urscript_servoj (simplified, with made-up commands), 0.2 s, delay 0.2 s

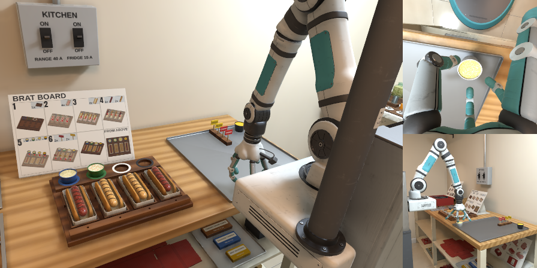R joints 8 24 139 0 17 -53, 392 -48 71, 0 0 -100, 71 71 0, 69, tips 0 -43 147, 113 -36 129, 25 34 147, -25 35 146, -109 -35 133. Torso joints 762. Base. Camera -286 631 688, 74 -51 -44, -53 -84 9
servoj([0.1438, 0.4137, 2.4252, -0.0032, 0.3038, -0.9265])
rq_move(144)
set_thumb([0.000, -0.043, 0.147])
set_index([0.113, -0.036, 0.129])
set_middle([0.025, 0.034, 0.147])
set_ring([-0.025, 0.035, 0.146])
set_little([-0.109, -0.035, 0.133])
set_torso([0.762])
set_base([0.000, 0.000, 0.0000])

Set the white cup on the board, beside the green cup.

servoj([0.1477, 0.5078, 2.4094, 0.0172, 0.2217, -0.9430])
rq_move(143)
set_index([0.112, -0.037, 0.130])
set_middle([0.025, 0.034, 0.146])
set_little([-0.112, -0.036, 0.129])
set_base([0.000, 0.000, 0.0001])
